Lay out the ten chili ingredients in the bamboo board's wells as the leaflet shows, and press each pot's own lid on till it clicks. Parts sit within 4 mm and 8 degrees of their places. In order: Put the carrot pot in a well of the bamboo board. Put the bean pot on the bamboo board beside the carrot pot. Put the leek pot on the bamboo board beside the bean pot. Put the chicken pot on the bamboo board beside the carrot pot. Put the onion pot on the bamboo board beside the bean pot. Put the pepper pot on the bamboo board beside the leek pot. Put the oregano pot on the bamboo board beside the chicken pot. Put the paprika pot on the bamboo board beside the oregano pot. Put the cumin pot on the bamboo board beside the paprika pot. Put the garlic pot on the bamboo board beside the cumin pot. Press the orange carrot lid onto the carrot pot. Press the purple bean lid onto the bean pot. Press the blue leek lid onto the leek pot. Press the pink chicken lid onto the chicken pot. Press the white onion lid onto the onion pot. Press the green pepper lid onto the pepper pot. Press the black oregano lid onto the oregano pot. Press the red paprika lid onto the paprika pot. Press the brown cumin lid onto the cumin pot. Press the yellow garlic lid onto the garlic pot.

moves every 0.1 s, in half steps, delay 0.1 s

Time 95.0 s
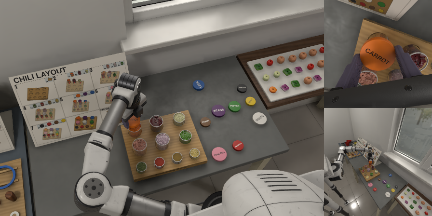C557 R479764404500600501565499576057e460706315

R508526491
R504528495
R501526498
R500522500
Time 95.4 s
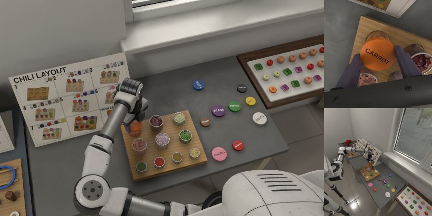C557 R480770403500600501565499576057e460708314

R500520500
R500518500
R500518500
R500522500
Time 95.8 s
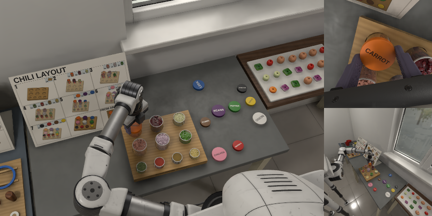C557 R480773403500600501565499576057e459710314

hold
hold
R500512500
R500504500498498499514
R500502500498500499509
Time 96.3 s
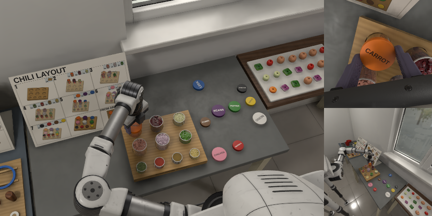C557 R480773403499600501565500576057e459710315

hold
hold
hold
hold
